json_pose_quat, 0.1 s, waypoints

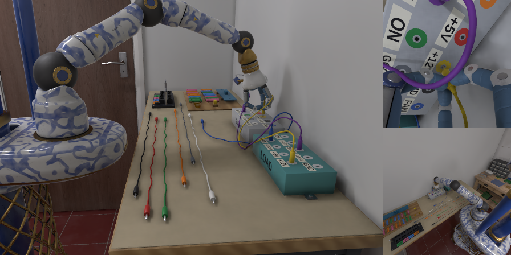R 704 187 935, 34 0 -94, 94 0 34, 6, tips 0 -8 130, 12 5 133, -12 3 133. Base. Camera 361 -862 1215, 8 95 -31, 100 -8 0
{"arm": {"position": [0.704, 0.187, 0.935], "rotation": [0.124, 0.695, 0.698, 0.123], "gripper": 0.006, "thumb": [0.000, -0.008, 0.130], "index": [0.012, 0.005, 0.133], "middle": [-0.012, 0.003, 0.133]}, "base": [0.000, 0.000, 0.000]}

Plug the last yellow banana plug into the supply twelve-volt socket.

{"arm": {"position": [0.705, 0.188, 0.934], "rotation": [0.129, 0.694, 0.697, 0.128], "gripper": 0.000, "thumb": [0.000, -0.003, 0.127], "index": [-0.004, -0.001, 0.122], "middle": [0.005, -0.003, 0.121]}, "base": [0.000, -0.001, 0.000]}
